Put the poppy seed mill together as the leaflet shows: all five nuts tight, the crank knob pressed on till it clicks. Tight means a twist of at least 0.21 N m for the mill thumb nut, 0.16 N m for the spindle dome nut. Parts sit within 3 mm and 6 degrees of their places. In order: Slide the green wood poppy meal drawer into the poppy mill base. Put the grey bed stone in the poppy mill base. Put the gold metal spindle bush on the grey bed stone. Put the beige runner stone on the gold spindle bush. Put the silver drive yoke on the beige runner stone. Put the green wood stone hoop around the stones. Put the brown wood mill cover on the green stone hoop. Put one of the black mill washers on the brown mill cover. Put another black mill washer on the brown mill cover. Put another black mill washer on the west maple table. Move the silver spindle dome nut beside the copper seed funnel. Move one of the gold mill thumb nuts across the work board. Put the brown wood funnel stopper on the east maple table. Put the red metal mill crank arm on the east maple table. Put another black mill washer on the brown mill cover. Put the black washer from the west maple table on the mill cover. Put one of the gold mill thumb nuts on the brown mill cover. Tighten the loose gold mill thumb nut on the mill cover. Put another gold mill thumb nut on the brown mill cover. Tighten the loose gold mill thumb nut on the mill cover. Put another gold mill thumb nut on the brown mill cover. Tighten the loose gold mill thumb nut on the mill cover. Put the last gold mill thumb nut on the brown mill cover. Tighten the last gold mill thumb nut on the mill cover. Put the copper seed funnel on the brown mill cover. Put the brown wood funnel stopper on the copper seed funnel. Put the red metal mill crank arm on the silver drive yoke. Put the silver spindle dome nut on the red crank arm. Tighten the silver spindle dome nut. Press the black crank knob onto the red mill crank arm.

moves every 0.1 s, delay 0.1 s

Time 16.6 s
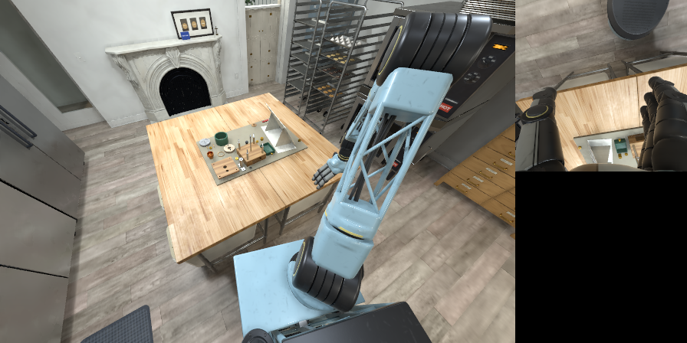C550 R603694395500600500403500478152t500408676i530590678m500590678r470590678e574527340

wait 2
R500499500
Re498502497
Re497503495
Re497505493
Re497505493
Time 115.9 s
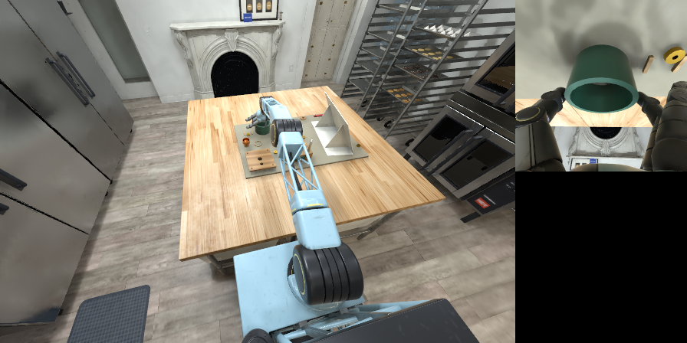C550 R509702540495587548401500489117t500429676i530620661m500569678r470622660e529614396

Rt500531501i500494505m500452495r500493506
Rt500534499i500493505m500451492r500492506
Ri500495503m500453493r500492506
Rt500531499i500496503m500455494r500493505
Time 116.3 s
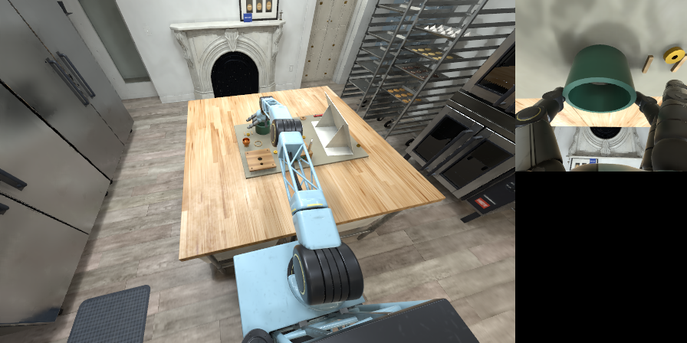C550 R509702540495587548401500489113t500429677i530613667m500564679r470615665e529614396

Rt500528500i500494504m500457495r500493504
Rt500525500i500494504m500460496r500496503
R500499500t500522501i500498501m500464497r500496502
R500493500t500521501i500499500m500466498r500496502
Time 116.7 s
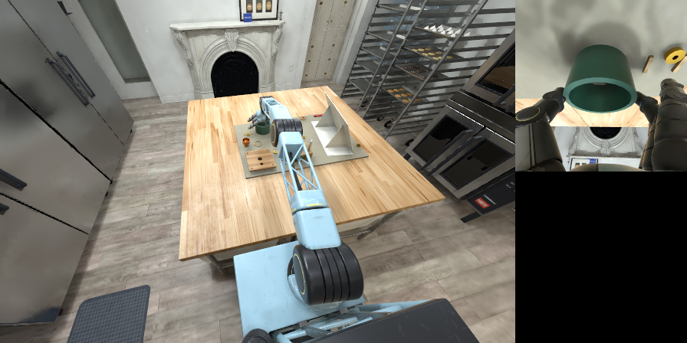C550 R509702540495587548401500488113t500429676i530606671m500565679r470607671e529614396

R501486499t500520501i500499501m500468498r500500499
R504475495i500496502m500469498
R508466491t500519501i500497502
R512455487i500500499
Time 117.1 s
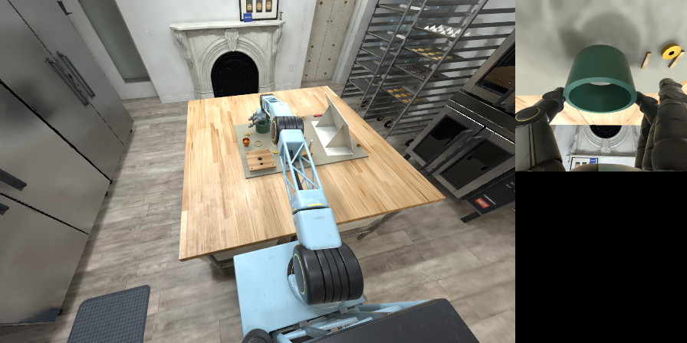C550 R510697539495587548401500489113t500429676i530604672m500565679r470600675e530608395

R514450484t500527500i500500499m500459496
R515446482t500533500i500499500m500452494
R516446482t500535500i500495502m500451493
R516446483i500494503m500450493e508455481
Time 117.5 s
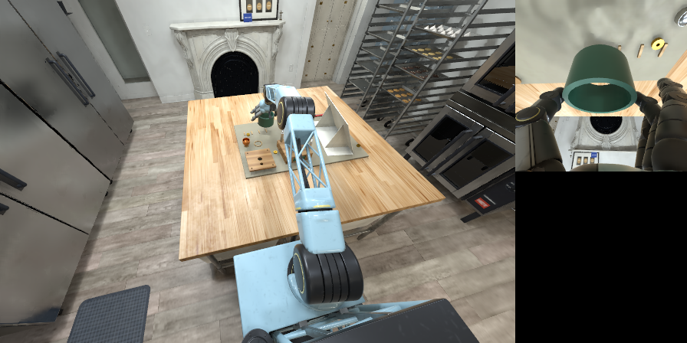C550 R516677533495587549401500489113t500429676i530602673m500565678r470601674e534585390

R516447483i500494503
R516447482i500496502
R518449479
R523457473
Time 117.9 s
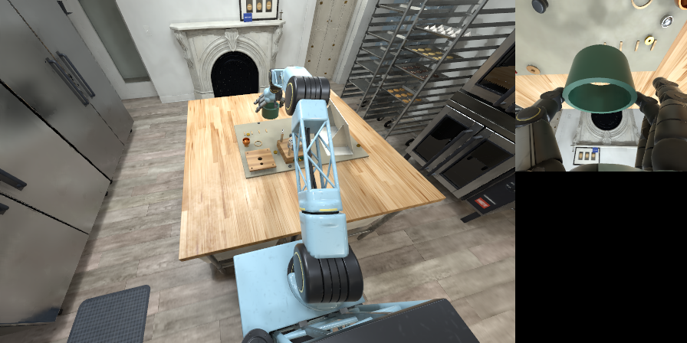C550 R522654526495587549401500489113t500429676i530596676m500565678r470601674e538565381

R528467466
R533479461499501500500
R535487458
R536493456499502500500
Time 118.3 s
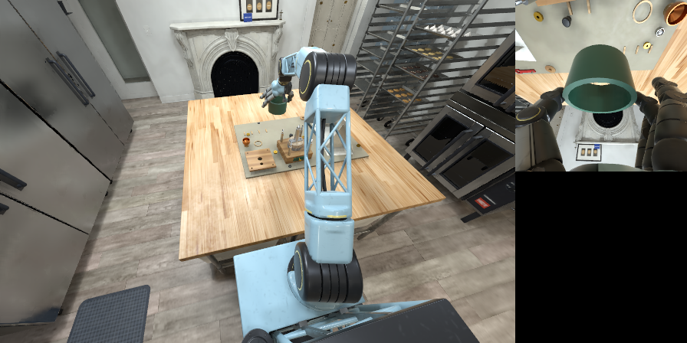C550 R534640512495587549401500489113t500429676i530595676m500565678r470601674e545547368

R537494455
R536494455499502500500
R536493456
R535495457499501500500
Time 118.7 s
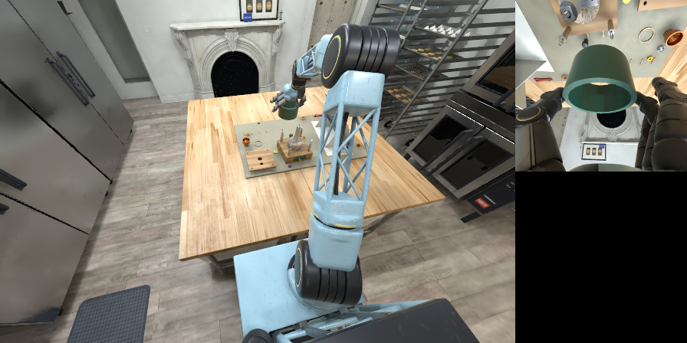C550 R549638493496587549400500492113t500429676i530595676m500565678r470601674e553532353

R534498459499501500500
R525509469
R516521481499501500500
R507531493e503505508
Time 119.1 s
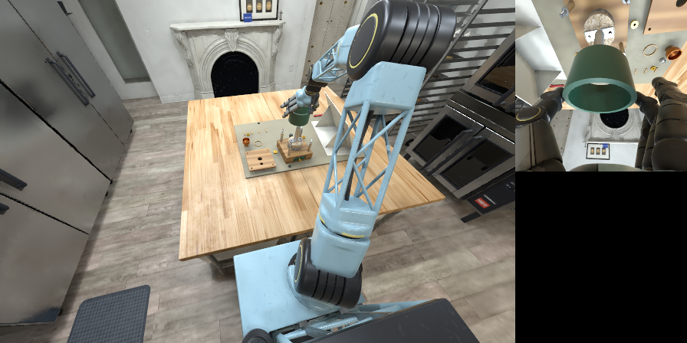C550 R562637477497587549400500493113t500429676i530595676m500565678r470601674e559524341

R502534498e501509514
R499535500e502511516
R500535500e503513516
R500535500e503513515
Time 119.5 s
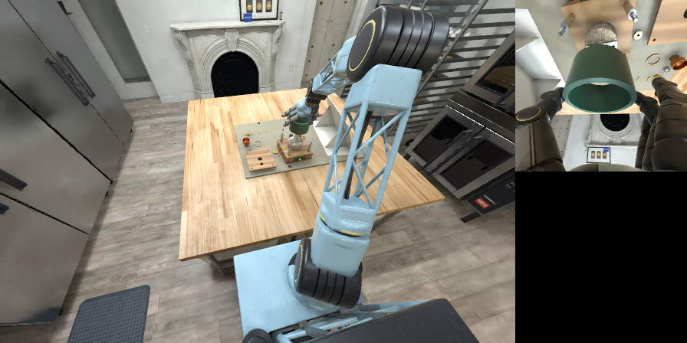C550 R564652475497587548400500494113t500429676i530595676m500565678r470601674e561527346

R500534499e503513515
R500528499e503511513
R501523500e503510511
R500512500e502506506
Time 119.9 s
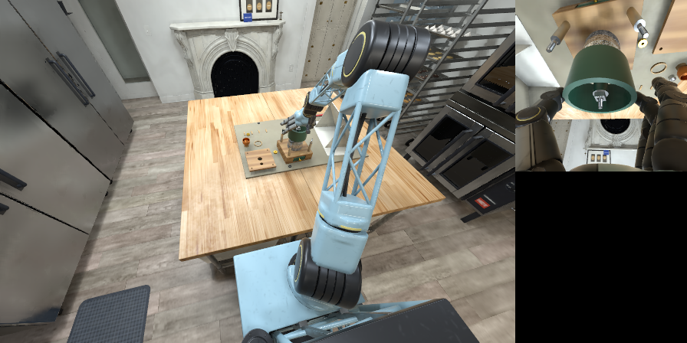C550 R564666475497588548400500493113t500429676i530595676m500565678r470601674e562533352

R500504499e500502502
hold
hold
hold
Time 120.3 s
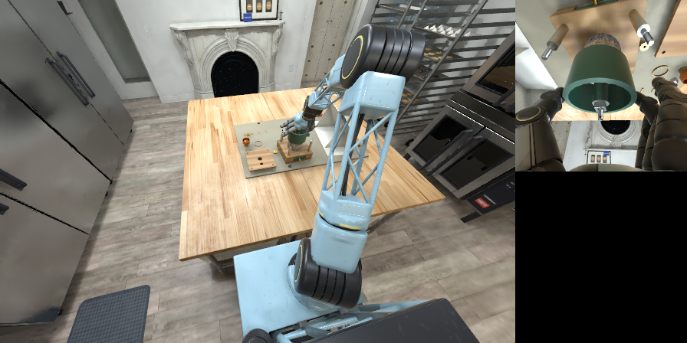C550 R564669475497587549400500494113t500429676i530595676m500565678r470601674e563534354

hold
hold
R499506499
R498512499
R498512499
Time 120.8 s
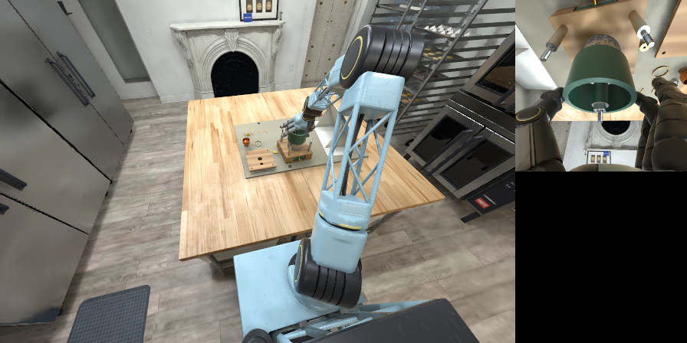C550 R564671474497587548400500494113t500429676i530595676m500565678r470601674e563534354

R499508500
R500506499
R500506500
R500504500
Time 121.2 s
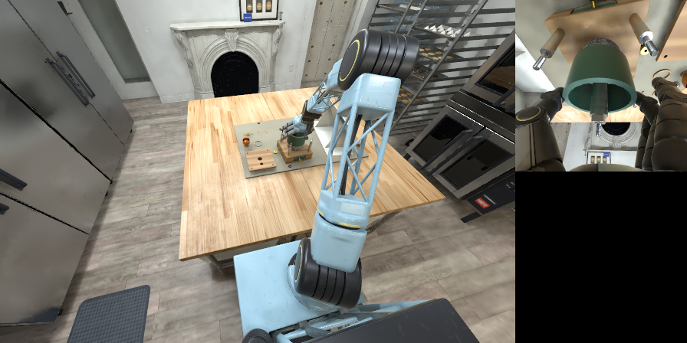C550 R563675474497587548400500494113t500429676i530595676m500565678r470601674e563536356

hold
hold
hold
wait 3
R499510500
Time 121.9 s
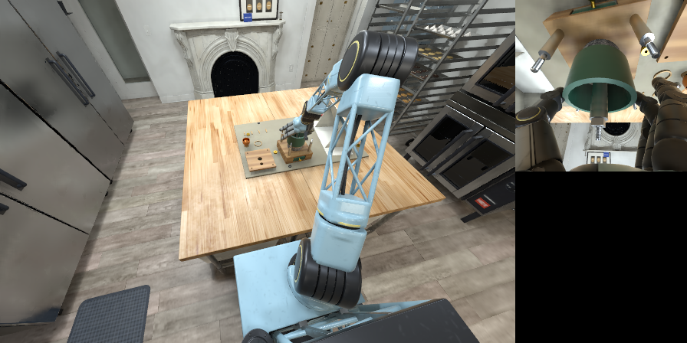C550 R563676474497587548400500493113t500429676i530595676m500565678r470601674e563537356

R499520500
R500524500
R500519500
R500513499
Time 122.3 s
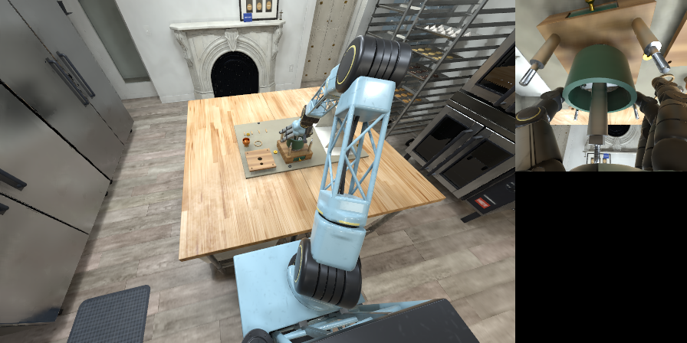C550 R563682474497588548400500493113t500429676i530595676m500565678r470601674e564540359

R500509499
R500505499
hold
hold
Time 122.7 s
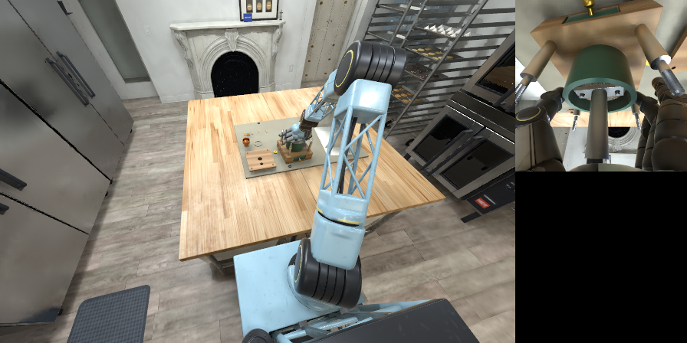C550 R563687474497587548400500493113t500429676i530595676m500565678r470601674e564543362

hold
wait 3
R500500500t500518501m500474499r500504498
Rt500499500m500500501r500501500
Rm500501500
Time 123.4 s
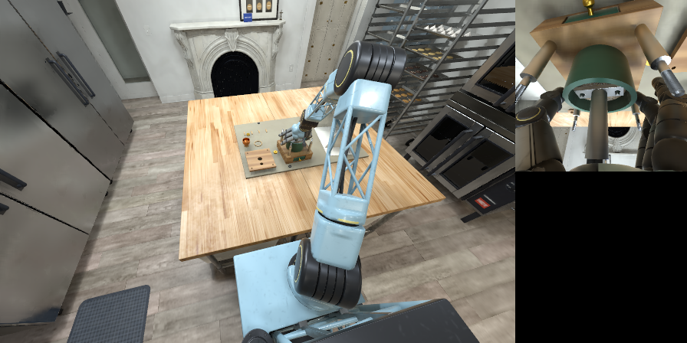C550 R563687474497587548400500493114t500429676i530595676m500565678r470603674e564543362

hold
Rt500499500
Ri500502499m500501500r500503498
Rt500494501i500507497m500506500r500507496
Rt500491500i500517491m500512500r500513492
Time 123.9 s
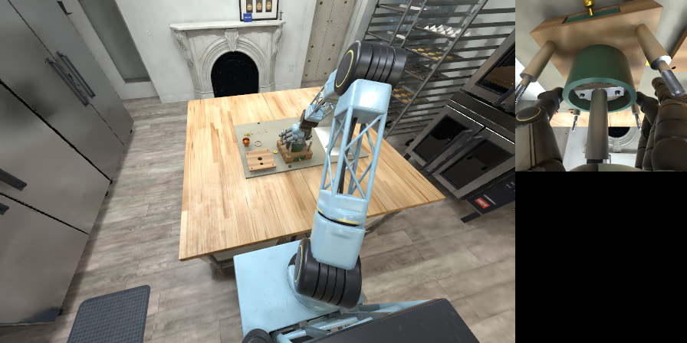C550 R563687474497587548400500493118t500426676i530595676m500567678r470600675e564543362

Ri500517490m500509500r500517488
Rt500496500i500515490r500512492
R500496500t500500499i500512491r500514489
R500488500t500502500i500510491
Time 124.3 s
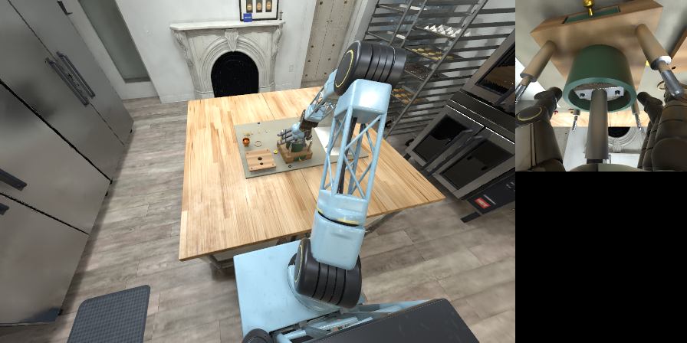C550 R563687474497587548400500493137t500417676i530613666m500577679r470612667e564543362

R500481500i500507494
R500478500t500502500r500504496
R500482500
R500491500i500501499r500502498
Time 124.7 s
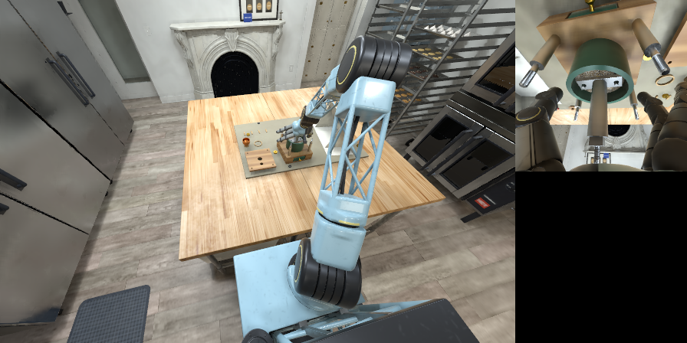C550 R563680474497587549400500493135t500419676i530624658m500577679r470623659e564539359

hold
R500500500
hold
hold
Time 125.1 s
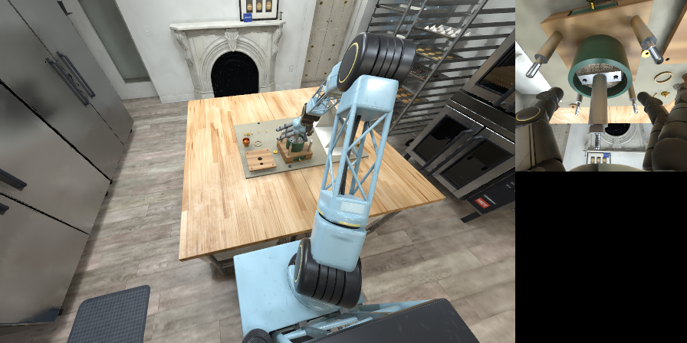C550 R563678474497587548400500493134t500420676i530625657m500577679r470625657e564538357

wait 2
Rt500498499m500502499
Rt500487496i500498501m500513496r500498501
Rt500476490i500496502m500527490r500496502
Rt500467483i500495502m500535484r500495502
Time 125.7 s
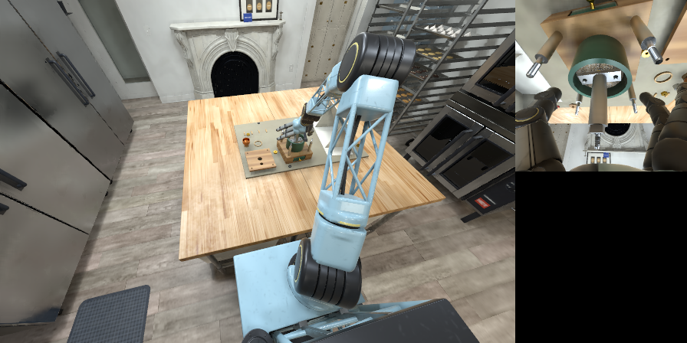C550 R563678474497587548400500493148t500414674i530623658m500585676r470623658e564538357

Rt500471483i500496501m500528485
Ri500498501
hold
Ri500502499
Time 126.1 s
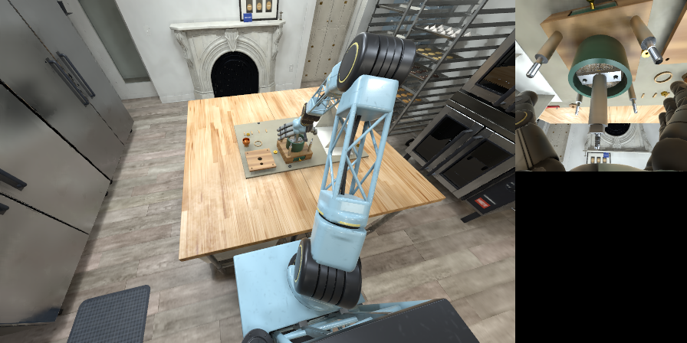C550 R563678474497587548400500493152t500383658i530617661m500617661r470618660e563538357

hold
R500494500t500504503i500495502m500496502r500496502
R500484500t500505505i500494503m500494503r500494503
R500471500t500504504i500494503m500494503r500494503
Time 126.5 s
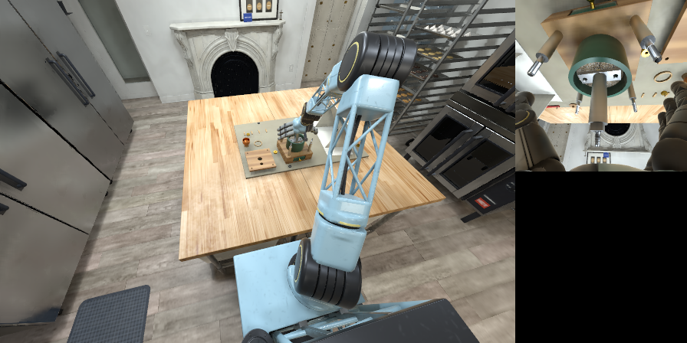C550 R563676474497587548400500493152t500382657i530615662m500615662r470615662e563538357

R500458500t500503504i500496503m500496503r500496503
R497451498499500500500t500501500i500499500m500499500r500499500e490479478
R491449496497499500500t500506503i500496502m500497502r500497502e486479478
R478461493494498500500t500503502i500499501m500499501r500499501
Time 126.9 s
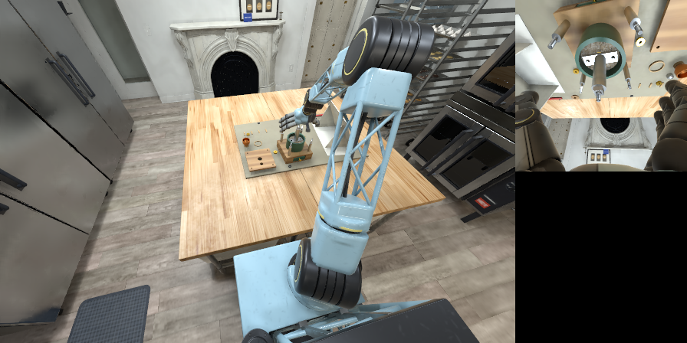C550 R562659474497588548400500493152t500386661i530610664m500610664r470611664e561531350

R462483489491497499500
R452503485488497499500t500500501
R448512484487496499500
R449514484487496498500
